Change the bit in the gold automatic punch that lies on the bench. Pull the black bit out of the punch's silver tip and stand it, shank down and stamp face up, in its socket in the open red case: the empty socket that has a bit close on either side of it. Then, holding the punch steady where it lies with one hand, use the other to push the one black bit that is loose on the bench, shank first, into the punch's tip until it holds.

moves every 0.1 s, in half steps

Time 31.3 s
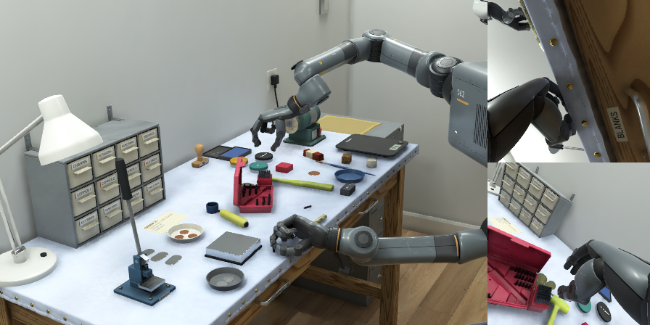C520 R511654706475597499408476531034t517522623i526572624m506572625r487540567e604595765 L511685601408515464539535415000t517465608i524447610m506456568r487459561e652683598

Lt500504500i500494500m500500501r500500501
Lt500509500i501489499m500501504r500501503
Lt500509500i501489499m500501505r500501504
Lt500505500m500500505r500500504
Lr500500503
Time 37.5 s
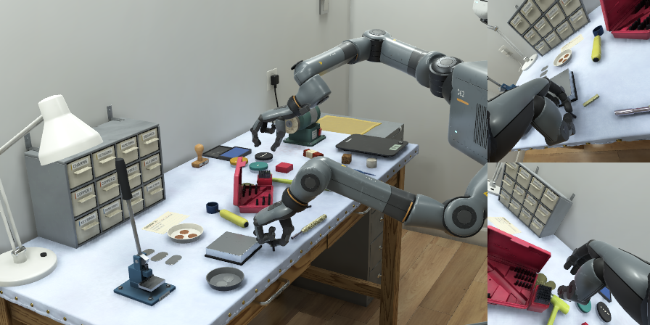C520 R511654706475597499408476531034t517522623i526572624m506572625r487540567e604594765 L511685601500600500597500477000t517463607i525447608m506456566r487459558e619661582

L500472516
L500464532e489486493
L501460546m500499499r500499499e485482494
L501464563500498500500e482486512
L501472577500496500500e482486518
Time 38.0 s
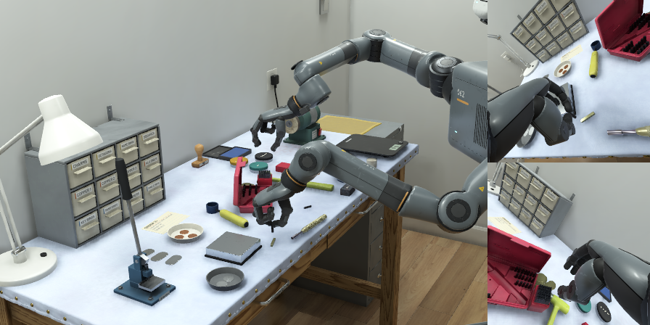C520 R511654706475597500408476531034t517522623i526572624m506572625r487540567e604595765 L511676611500600500597500477000t517463607i524447608m506455564r487458557e616658583

L500482587500496500500e480480514
L500492589500496500500e477474507
L500498591500494500500e475470505
L500502591500494500500e474468513
L501504593502494500500e472462519
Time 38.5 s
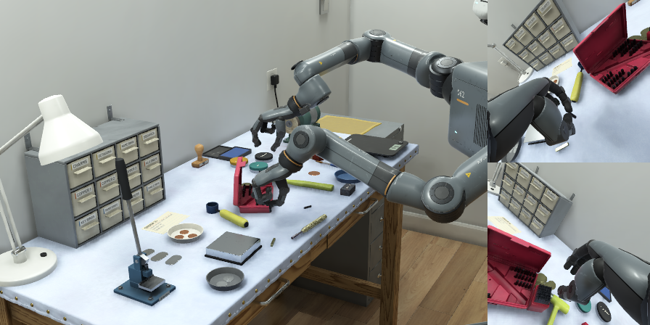C520 R511654706475597500408476531034t517522623i526572624m506572625r487540567e604595765 L511674636500600499598500482000t517463607i525447608m506455564r486458557e609651587

L501504595502494500500e467454520
L499504593500494500500e472458533
L500502589500494500500e480472554
L501502581502494500500e487482559
L500502568
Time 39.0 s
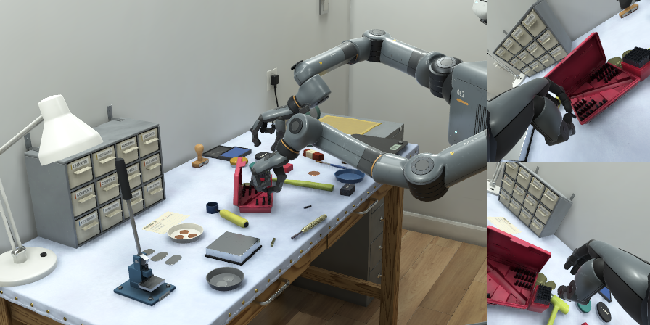C520 R511654706475597500408476531034t517522623i526572624m506572625r487540567e604595765 L510675661500600500599500488000t517463607i524447608m506455564r486458557e602641598

L500500548500498502500
L501498530500498502500
L500500514
hold
hold
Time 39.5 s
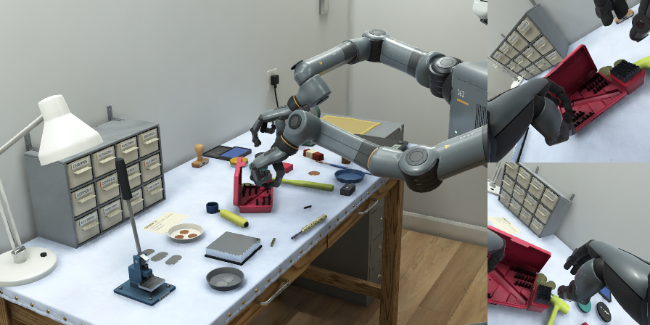C520 R511654706475597499408476531034t517522623i526572624m506572625r487540567e604595765 L510675668499600500599500490000t517463607i524447608m506455564r486458557e601640605

L504504498502500502500
L506508501501500506500
L506514501501500508500
L506518501501500506500
L504520500502500504500
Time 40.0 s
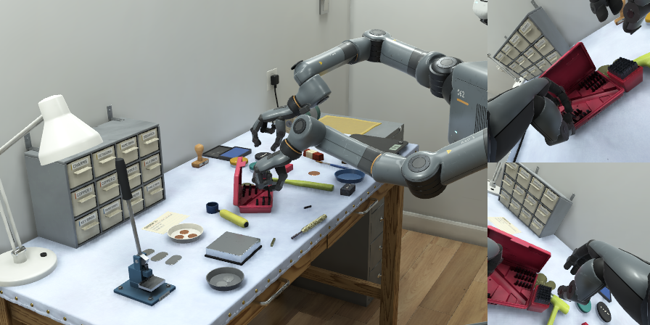C520 R511654706475597499408476531034t517522623i526572624m506572625r487540567e604595765 L511678669495600501599505490000t517463607i524447608m506455564r486458557e603643602

L502518500
L502514500
L502510500
hold
hold
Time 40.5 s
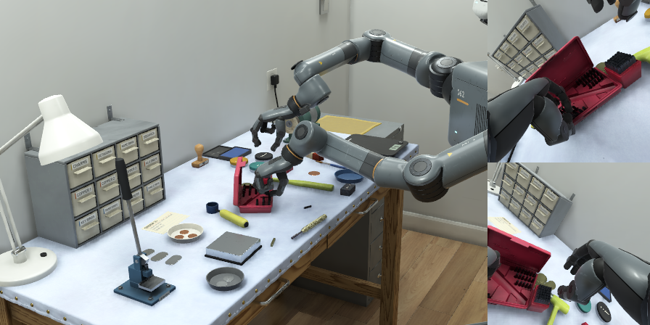C520 R511654706475597499408476531034t517522623i526572624m506572625r487540567e604595765 L512681669494600501599506490000t517463607i524447608m506455564r486458557e604645602

hold
L500500500
L498502500
L498504500
L500504500
L500504500
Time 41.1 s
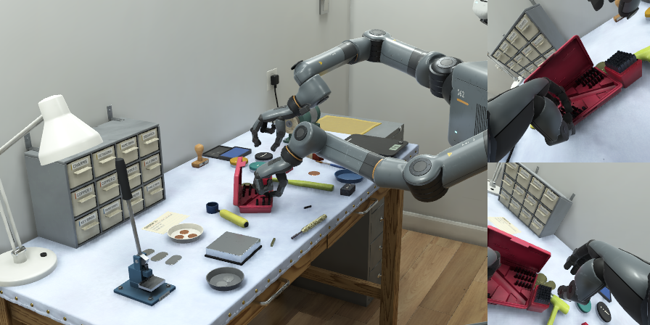C520 R511654706475597499408476531034t517522623i526572624m506572625r487540567e604595765 L511682669494600501599506490000t517463607i524447608m506455564r486458557e604645602

L500506500
L500506500
L500506500
L500498500
hold
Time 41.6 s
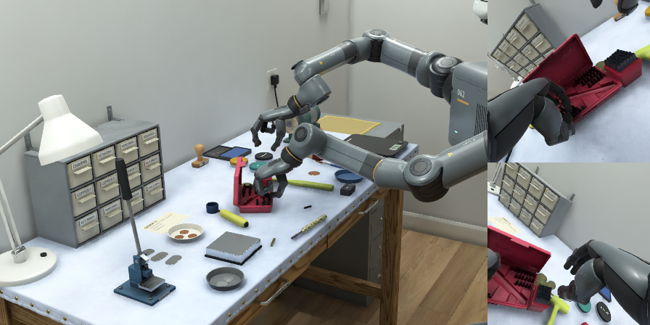C520 R511654706474597499408476531034t517522623i526572624m506572625r487540567e604595765 L511683669494600501599506490000t517463607i524447608m506455564r486458557e604645603

hold
hold
hold
hold
L502500498
hold
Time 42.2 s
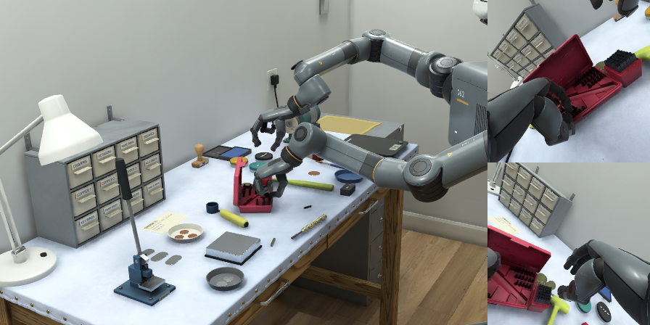C520 R511654706475597499408476531034t517522623i526572624m506572625r487540567e604595765 L511682669494600501599506490000t517463607i524447608m506455564r486458557e604645602

hold
L502502500
L500504500
L500500500
hold
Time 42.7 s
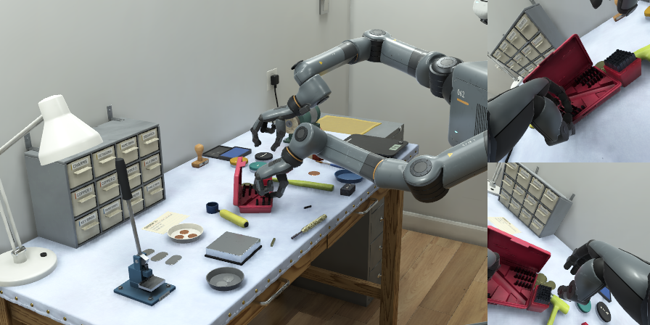C520 R511654706474597499408476531034t517522623i526572624m506572625r487540567e604595765 L512683669494600501599506490000t517463607i524447608m506455564r486458557e604645602

hold
hold
hold
hold
Lt502497499
Lt501499500i500502499
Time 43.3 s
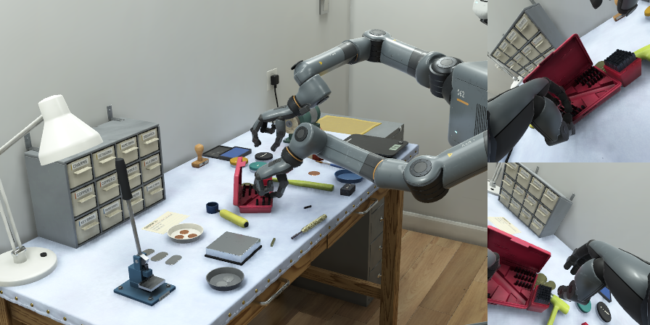C520 R511654706475597499408476531034t517522623i526572624m506572625r487540567e604595765 L512683669494600501599506490000t517463607i524447608m506455564r486458557e604645602

Lt500501500i500499500
hold
Lt499502500i500498500
Lt500503500i500497500
Lt500504500i501495500m500500501
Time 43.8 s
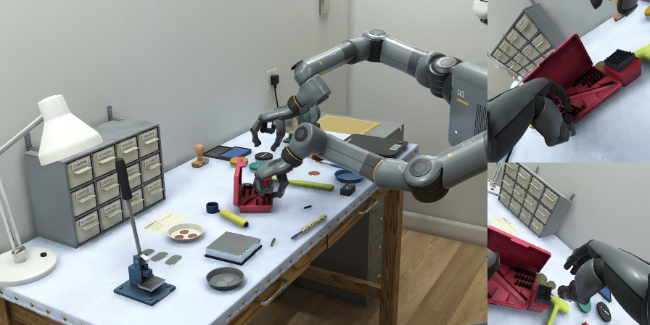C520 R511654706475597499408476531034t517522623i526572624m506572625r487540567e604595765 L512683669494600501599506490000t517466607i525445608m506455564r486458557e604645602

Li500494500m500501505r500501505
Lm500500506r500502506
Lm500500506r500502508
Lm500500506
Lm500500505r500500504
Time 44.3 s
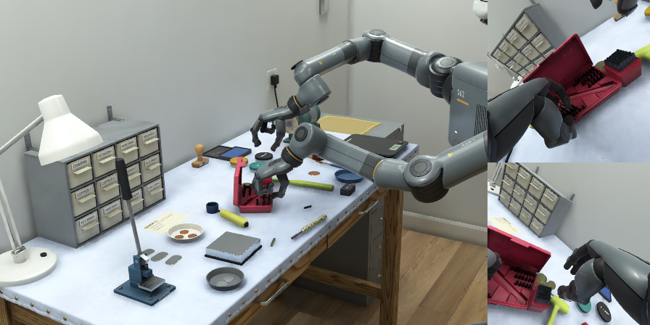C520 R511654706475597499408476531034t517522623i526572624m506572625r487540567e604595765 L512683669494600501599506490005t517469607i525439608m506456571r487460565e604645602

hold
Lm500500502
L500498500
hold
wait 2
L502492500t500502500i500498500
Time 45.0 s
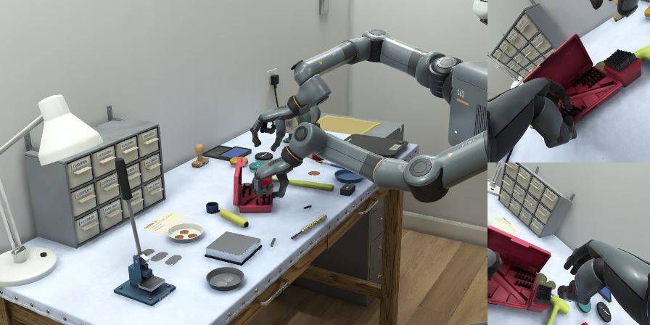C520 R511654706475597499408476531034t517522623i526572624m506572625r487540567e604595765 L512682669494600501599506490004t517469607i525439608m506456575r487460566e604645602

L502482500
L506472499500506500500
L517466496500512498500
L539474490503528494500e500500450
L560488489505544489500e508508430
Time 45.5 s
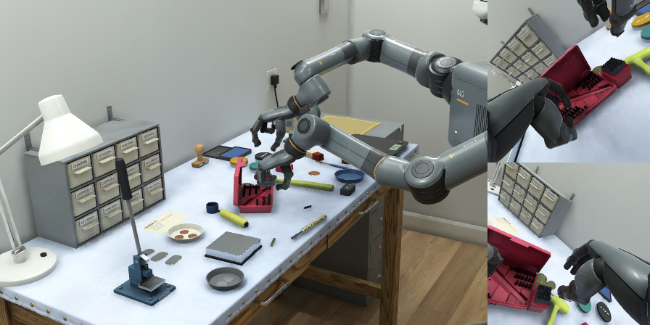C520 R511654706475597499408476531034t517522623i526572624m506572625r487540567e604595765 L516676668496600502598505479007t517471607i525437608m506456575r487460566e604645596

L576502485506556487500e516516429
L582510485506560485500
L570520488504552486500
L551528492503538490500
L529528495503522494500
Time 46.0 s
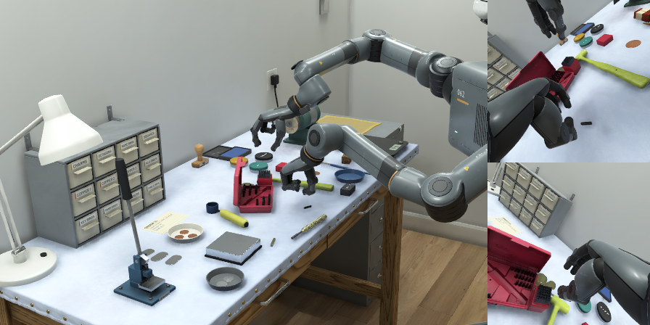C520 R511654706475597499408476531034t517522623i526572624m506572625r487540567e604595765 L535679665508600505577497437007t517471607i525437608m506456575r487460566e609649581

L510524497500508496500
L502514500
hold
L500500500
hold
hold
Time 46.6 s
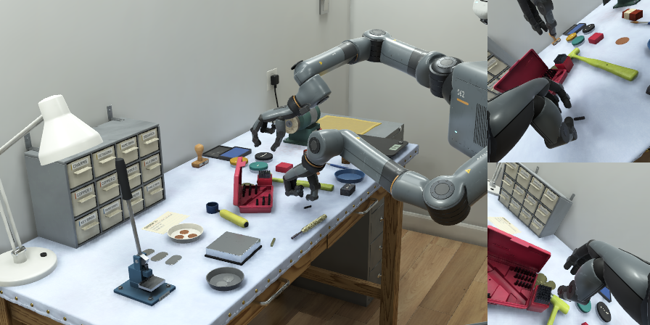C520 R511654706475597499408476531034t517522623i526572624m506572625r487540567e604595765 L536683665510599505575496434007t517471607i525437608m506456575r487460566e610650581

L500506498
L500512500
L500522500502502500500
L502526500
L502524500
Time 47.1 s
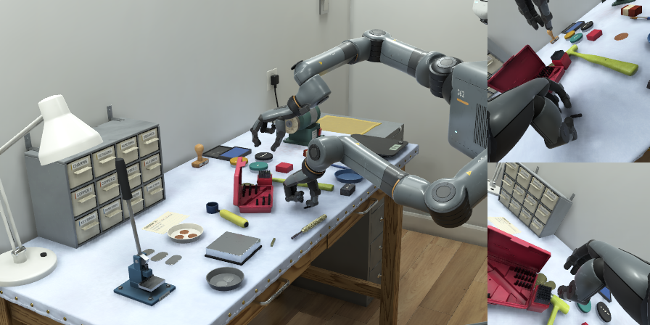C520 R511654706475597499408476531034t517522623i526572624m506572625r487540567e604595765 L537688665510599506574496433007t517471607i525437608m506456575r487460566e611652581

L500516500
L500508500
L500502500500500498500
hold
hold
hold
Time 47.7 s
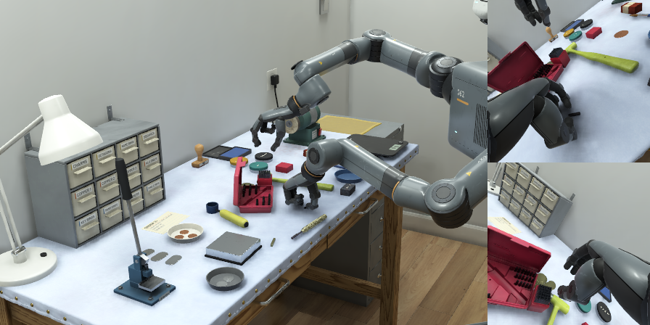C520 R511654706475597499408476531034t517522623i526572624m506572625r487540567e604595765 L537689665511599506574496433007t517471607i525437608m506456575r487460566e611652582

L500504500
L500508500
L500510500
L500508500
L502510500
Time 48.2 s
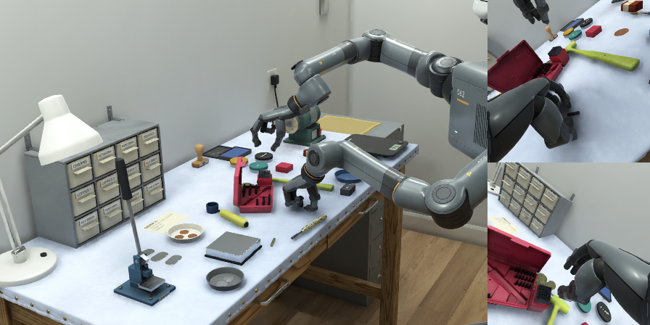C520 R511654706475597499408476531034t517522623i526572624m506572625r487540567e604595765 L536691665511599506574496433007t517471607i525438608m506456575r487460566e612653582

L500500500i500499501
Lt500500501
L500500500
Li500499501
hold
Li500499501
Lt501498500i500501501
L502502500t501495500i500505500
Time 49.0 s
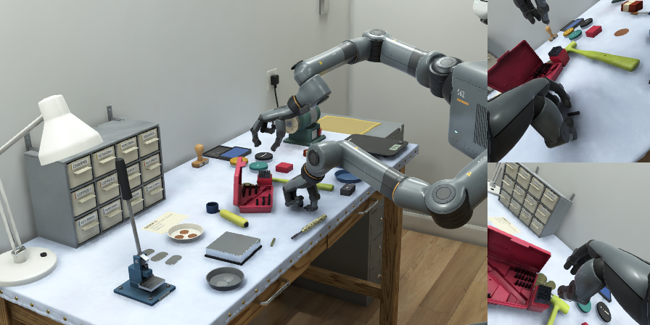C520 R511654706475597499408476531034t517522623i526572624m506572625r487540567e604595765 L536690665511599506574496433007t517470608i525437609m506456575r487460566e612653582

Lt500495500
Li500505500
Lt500498500i500505500
Lt500498500i500505500
Lt500497500i500505500
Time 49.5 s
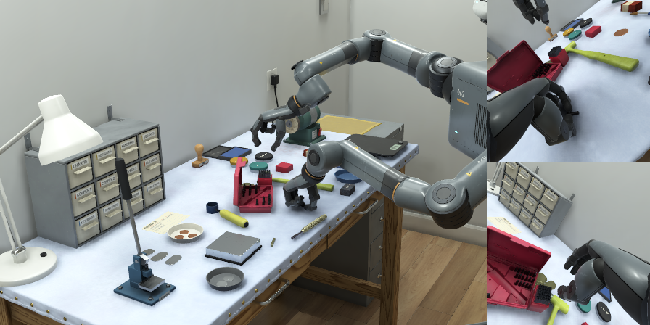C520 R511654706475597499408476531034t517522623i526572624m506572625r487540567e604595765 L537691665511599506574496433000t517465608i525445609m506456575r487460566e612653582

Lt500497500i500505500
Lt500496500
Lt500499499i500501499
Lt501497498i500502498m500500498r500500498
Li500503497m500500497r500500497
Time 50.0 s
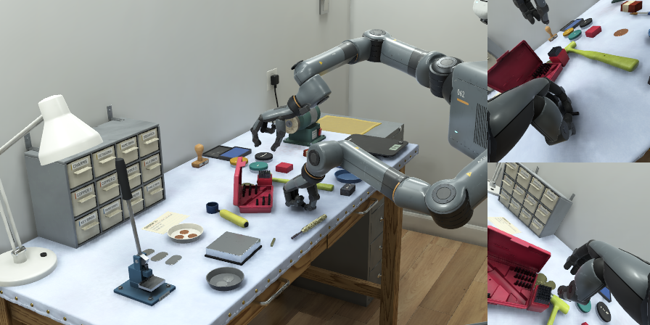C520 R511654706475597499408476531034t517522623i526572624m506572625r487540567e604595765 L537691665511599506574496433000t517464607i524447609m506456574r487460566e612653582

Lt501496498i500504498
Lm500500497r500500497
hold
Lm500500497r500500498
hold
L500500500m500500498r500499498
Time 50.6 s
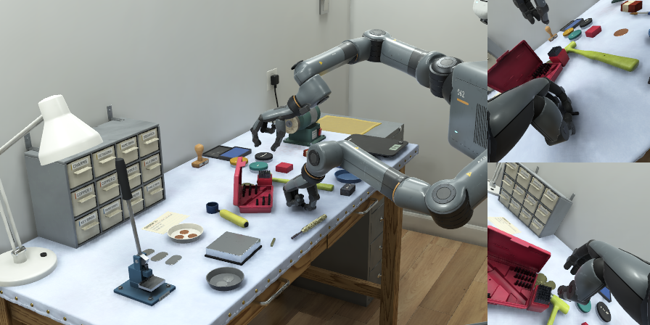C520 R511654706475597499408476531034t517522623i526572624m506572625r487540567e604595765 L537691665511599506574496433000t517463607i524448609m506456569r487460562e612653582

L500492500
L500484498
L500468498
L498456496
L492458481498496500500
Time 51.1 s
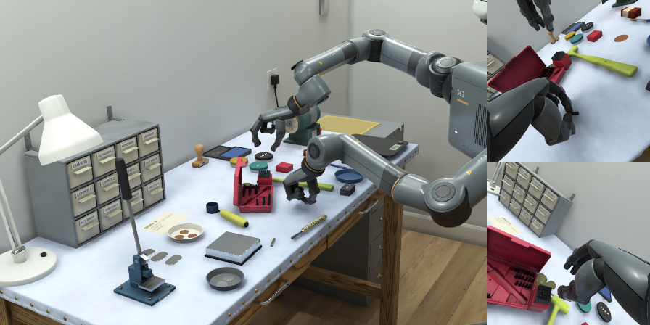C520 R511654706475597499408476531034t517522623i526572624m506572625r487540567e604595765 L536684664511599506574496433000t517463607i524448609m506456568r487459560e611651581

L486468462498492500500
L477480435498486500500
L472490412498482498500
L467498402498480498500
L466502397496478498500
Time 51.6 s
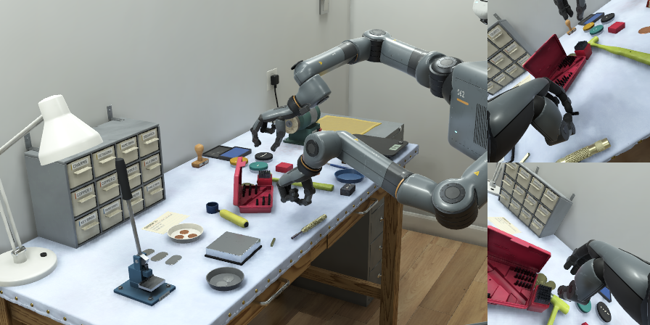C520 R511654706475597499408476531034t517522623i526572624m506572625r487540567e604595765 L530680645511599506583494444000t517463607i524448609m506456568r487459560e613649572

L464502397496478498500
L466500397496478498500
L466502397496478498500
L467504400496480498500
L471508416496484500500
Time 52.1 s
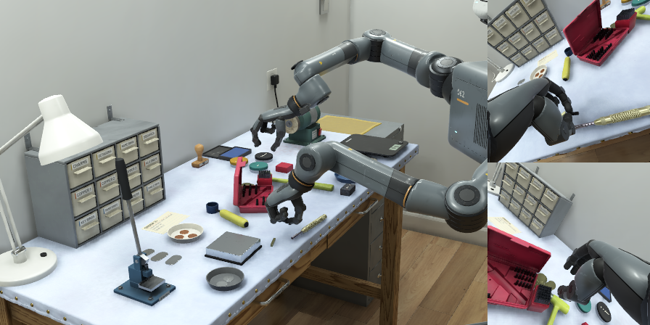C520 R511654706475597499408476531034t517522623i526572624m506572625r487540567e604595765 L521680617513599505592490463000t517463607i524448609m506456568r487459560e616647564

L479514439498486500500
L488516464498492500500
R500500498 L494514485498496500500
R505502491500502500500 L498508496t501497499
R513504477498504498500 Lm500500499
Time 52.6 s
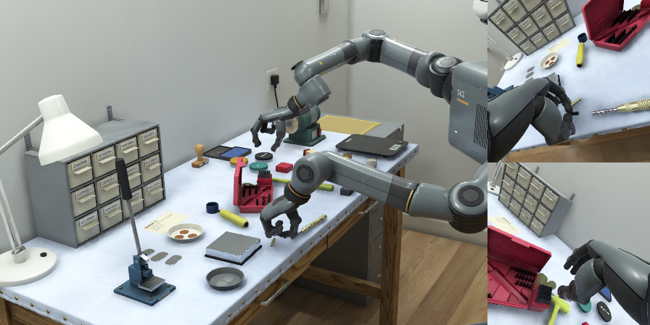C520 R512654705475597500408476531034t517522623i526572624m506572625r487540567e603595765 L518684608513599505595489469000t517463607i524448609m506456568r487459560e617646563

R526510449496508496500 Lt501498500
R539518422495512493500 L500500500
R549522405495514491500
R554524396495516489500 L500500500t500498499i500503498
R555524392495516489500
